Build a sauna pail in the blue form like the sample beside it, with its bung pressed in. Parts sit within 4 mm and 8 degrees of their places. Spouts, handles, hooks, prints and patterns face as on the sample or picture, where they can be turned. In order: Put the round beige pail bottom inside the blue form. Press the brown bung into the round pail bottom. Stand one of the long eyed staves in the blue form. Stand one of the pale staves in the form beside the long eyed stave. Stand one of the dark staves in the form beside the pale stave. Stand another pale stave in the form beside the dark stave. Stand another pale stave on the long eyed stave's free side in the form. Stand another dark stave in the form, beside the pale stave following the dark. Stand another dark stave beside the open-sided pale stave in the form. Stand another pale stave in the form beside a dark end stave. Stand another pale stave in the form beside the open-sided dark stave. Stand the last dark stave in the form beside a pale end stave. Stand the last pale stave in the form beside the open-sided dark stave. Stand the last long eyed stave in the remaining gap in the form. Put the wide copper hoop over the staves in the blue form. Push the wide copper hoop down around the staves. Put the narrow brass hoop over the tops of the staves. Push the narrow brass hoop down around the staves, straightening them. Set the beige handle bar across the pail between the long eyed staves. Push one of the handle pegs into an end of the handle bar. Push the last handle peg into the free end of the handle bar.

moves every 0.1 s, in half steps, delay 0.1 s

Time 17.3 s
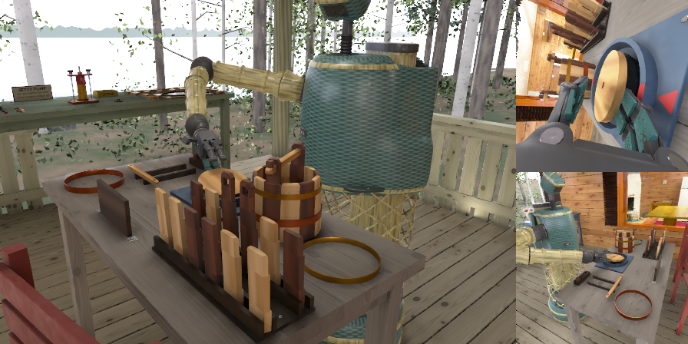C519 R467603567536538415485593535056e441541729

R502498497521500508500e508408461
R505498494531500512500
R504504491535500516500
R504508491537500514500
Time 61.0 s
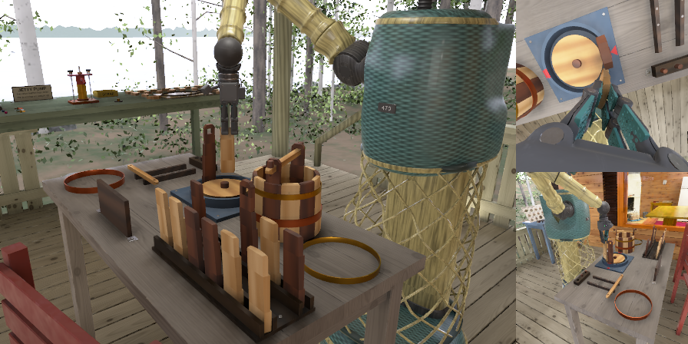C519 R477574569500600503494497600011e493446663

hold
hold
hold
R497512498500494500500
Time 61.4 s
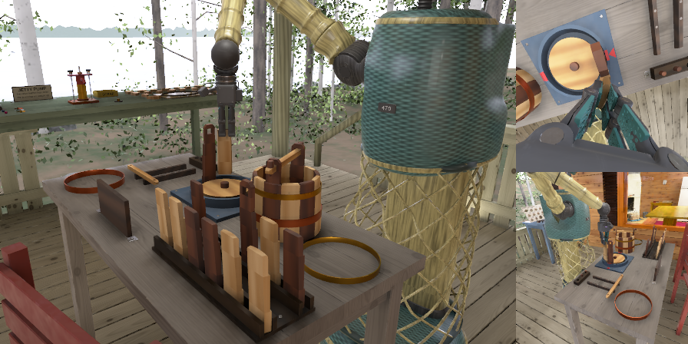C519 R476574570500600503495497600011e493446663

R492526497500490500500
R492534497501492498500
R495534496500494500500e482516484
R497528498500494500500e485514489
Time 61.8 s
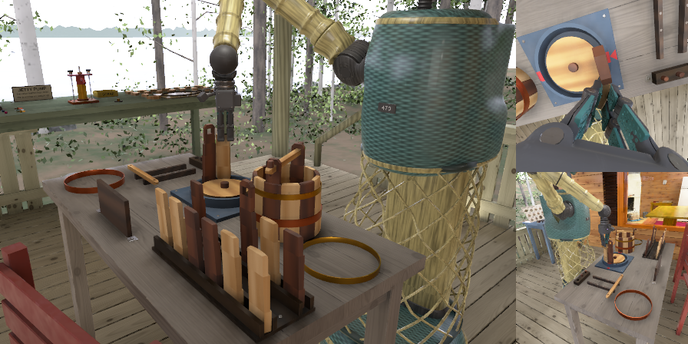C519 R475580569500600503489497599011e489449660

R500520500e489510492
R500508500
hold
hold
